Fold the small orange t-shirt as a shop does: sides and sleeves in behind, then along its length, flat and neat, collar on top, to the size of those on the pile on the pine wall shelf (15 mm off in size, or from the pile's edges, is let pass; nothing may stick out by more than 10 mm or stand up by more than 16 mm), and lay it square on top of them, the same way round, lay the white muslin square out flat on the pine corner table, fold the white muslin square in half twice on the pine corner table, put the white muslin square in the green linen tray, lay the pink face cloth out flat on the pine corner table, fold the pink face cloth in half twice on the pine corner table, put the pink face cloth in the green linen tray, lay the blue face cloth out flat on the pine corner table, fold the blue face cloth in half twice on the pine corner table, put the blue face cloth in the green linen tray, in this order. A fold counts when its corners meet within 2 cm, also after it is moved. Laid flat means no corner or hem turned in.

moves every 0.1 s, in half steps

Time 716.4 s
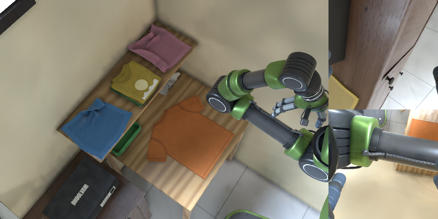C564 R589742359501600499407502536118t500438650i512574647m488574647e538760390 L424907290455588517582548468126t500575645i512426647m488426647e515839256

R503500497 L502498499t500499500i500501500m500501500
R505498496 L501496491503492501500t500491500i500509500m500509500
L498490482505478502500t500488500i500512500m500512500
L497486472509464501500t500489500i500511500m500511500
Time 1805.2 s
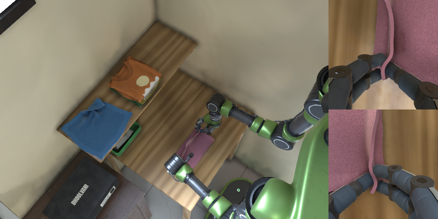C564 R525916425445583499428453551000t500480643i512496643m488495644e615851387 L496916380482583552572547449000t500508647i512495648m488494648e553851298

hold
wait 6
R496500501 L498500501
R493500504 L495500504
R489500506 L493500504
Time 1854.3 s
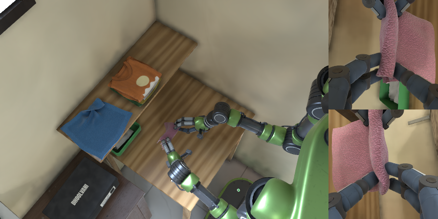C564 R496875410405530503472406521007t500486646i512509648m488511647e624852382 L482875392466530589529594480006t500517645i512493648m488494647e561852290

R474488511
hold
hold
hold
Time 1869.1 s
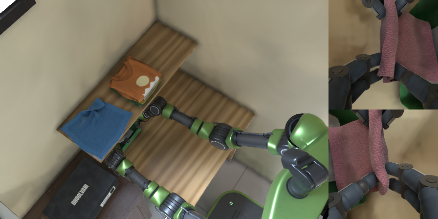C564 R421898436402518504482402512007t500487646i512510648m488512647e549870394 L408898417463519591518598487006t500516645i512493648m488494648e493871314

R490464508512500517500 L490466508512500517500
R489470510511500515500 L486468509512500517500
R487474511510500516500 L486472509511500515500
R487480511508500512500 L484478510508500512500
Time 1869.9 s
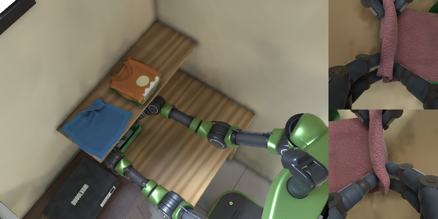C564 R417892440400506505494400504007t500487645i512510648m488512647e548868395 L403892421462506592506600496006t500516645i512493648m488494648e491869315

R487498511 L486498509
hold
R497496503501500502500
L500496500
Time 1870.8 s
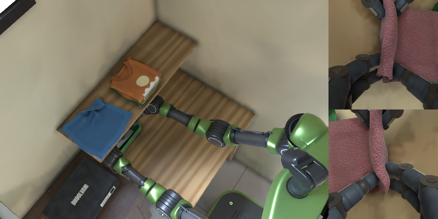C564 R415892441400504506496400503007t500487645i512510648m488512647e546865396 L401892422462505592505600497006t500516645i512492648m488494648e489866317

hold
hold
hold
hold
R504506499 L503506497
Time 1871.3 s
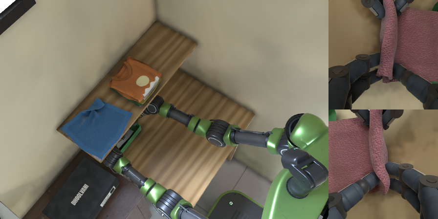C564 R415892441400504506496400503007t500487645i512510648m488512647e546865396 L401892422462505592505600497006t500516645i512492648m488494648e489866317

R504514499 L505514496
R508520497 L506520494
R509520495 L508520493
R514520491 L511518490
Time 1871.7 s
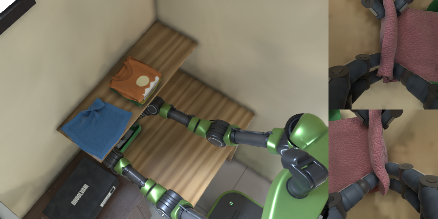C564 R415894441400504506496400503007t500487645i512510648m488512647e546865396 L402895422462505592505600497006t500516645i512492648m488494648e490867316

R517516488499500498500 L517516488500500500500
R523512486 L520512485497500499500
R524510483499500496500 L524510483497500497500
R524506483496500495500 L524508483496500495500
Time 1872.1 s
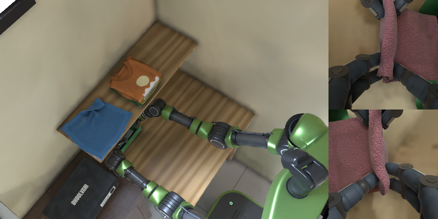C564 R418897439400506506495400504007t500487645i512510648m488512647e548869395 L404897420462506592506600496006t500516645i512492648m488494648e492870315

R522506484496500495500 L522504484496500495500
R521504487496500493500 L520504485496500493500
R521504487496500493500 L518502485496500493500
R521504487495500491500 L518504485493500492500
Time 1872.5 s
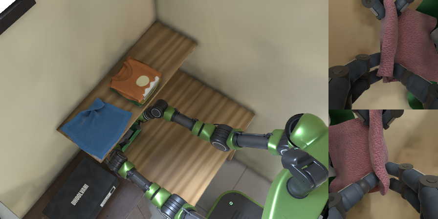C564 R421898437401509506491401506007t500487645i512510648m488512647e551872393 L407898418462509592509599494006t500516645i512493648m488494648e494873313

R519504487495500491500 L518504485494500494500
R514502491 L513502489496500495500
hold
hold
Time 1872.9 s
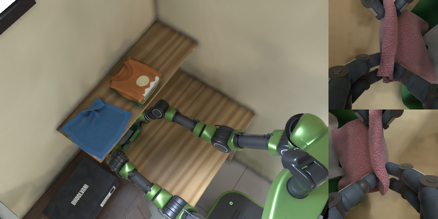C564 R423899435401513505487401509007t500487645i512510648m488512647e552873392 L409899416463513592513599491006t500516645i512493648m488494648e495874312

R504498499
hold
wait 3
R507498496497500497500 L507498496497500497500
R512498492496500493500 L512498492494500494500
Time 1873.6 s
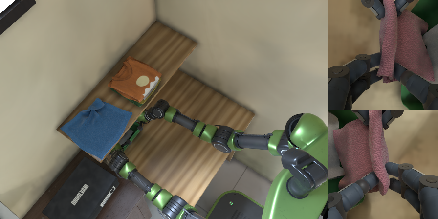C564 R423899435401514505487401509007t500487645i512510648m488512647e552873392 L409899416463513592513599491006t500516645i512493648m488494648e495874312

R516500490493500492500 L515498489492500490500
R518500490492500490500 L516500486492500488500
R518502490491500486500 L516502486492500488500
R518502490490500484500 L517504488489500487500
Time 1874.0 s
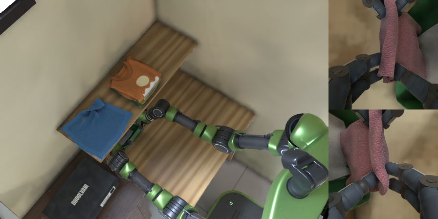C564 R425900434402519505482403513007t500487646i512510648m488512647e553874392 L412900415464519591519597487006t500516645i512493648m488494648e496875311

R517504488488500483500 L515504489489500485500
R515504489488500483500 L515504489488500483500
R512502492
hold
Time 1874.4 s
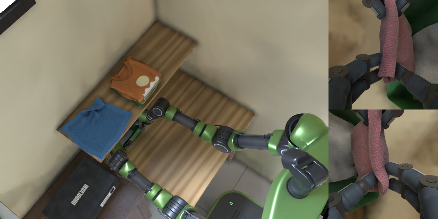C564 R427901432404528503473405519007t500487646i512510648m488511647e552874392 L414901413465528590527595481006t500517645i512493648m488494648e496874312

hold
hold
hold
R504502499496500493500 L505502496496500493500
R508504497492500488500 L507504496492500488500
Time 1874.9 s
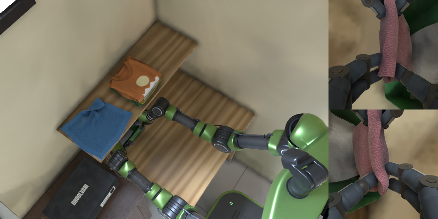C564 R428901432404529503472406520007t500487646i512510648m488511647e552873392 L414901413466529589528594480006t500517645i512493648m488494647e495874312

R507506496488500483500 L507506496488500483500
R509510495485500482500 L507508496487500481500
R509510495485500482500 L506508494485500482500
R509508495487500481500 L508510493485500482500
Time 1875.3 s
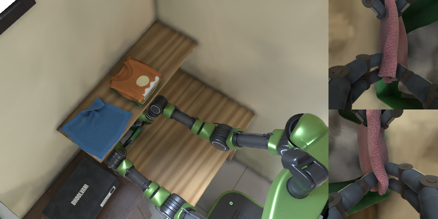C564 R429903431408538501464411526007t500486646i512509648m488511647e550871394 L415903412469538587537589474006t500517645i512493648m488494647e493871314

R509510495487500481500 L508508493485500482500
R509510495487500481500 L508512493487500481500
R509512495487500481500 L508512493487500481500
R509514495487500481500 L508512493488500483500
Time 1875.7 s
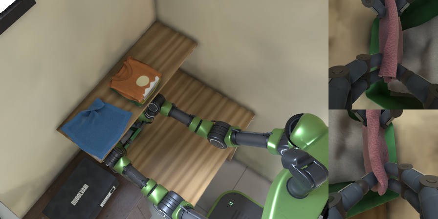C564 R430905431412547498455417532007t500486646i512509648m488511647e547867395 L416905412473547584546583468006t500517645i512493647m488494647e490868316

R509512495488500483500 L509512495488500483500
R509512495488500483500 L509512495488500483500
R507508496492500488500
L505504496
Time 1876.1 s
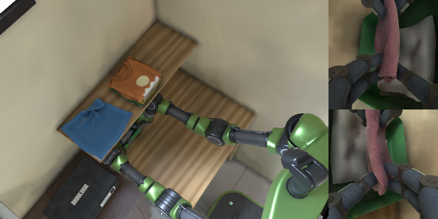C564 R431908430416554495448423537007t500486646i512509648m488511647e544863397 L417908411478554581553577463006t500517645i512494647m488494647e488864318

hold
hold
hold
hold
R501488502505500509500 L498490501505500509500
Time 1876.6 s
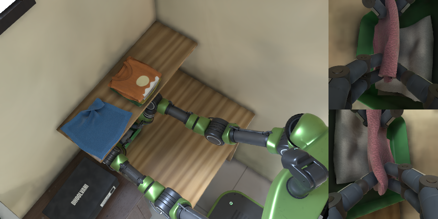C564 R431908430417556494447424538007t500486646i512509648m488511647e544862397 L417908411478555581553576462006t500517645i512494647m488494647e488864318

R497480503512500517500 L494482502512500517500
R494476506517500526500 L493476504517500526500
R492474507520500529500 L491472505520500529500
R490472508520500529500 L491472505520500529500
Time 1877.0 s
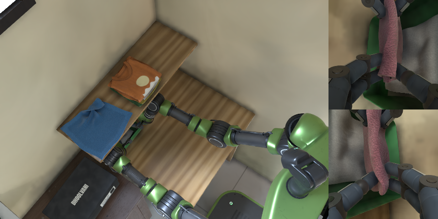C564 R429905431411546498455416532007t500486646i512509648m488511647e547867396 L416905412473546584545584468006t500517645i512493647m488494647e491868316

R490472508520500529500 L490470508520500529500
R488472508520500529500 L488472508520500527500
R489472510520500527500 L486472509520500527500
R487470511520500527500 L486472509520500527500
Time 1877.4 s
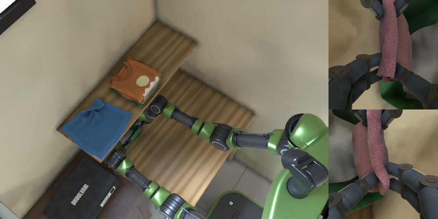C564 R427901432405533502469408522007t500487646i512510648m488511647e550871393 L414901414467533589532592478006t500516645i512493648m488494647e494872313

R487470511519500525500 L484470510519500525500
R487470511517500526500 L486470509517500526500
R490468508517500524500 L487466506517500524500
R496466506516500522500 L493464504516500522500
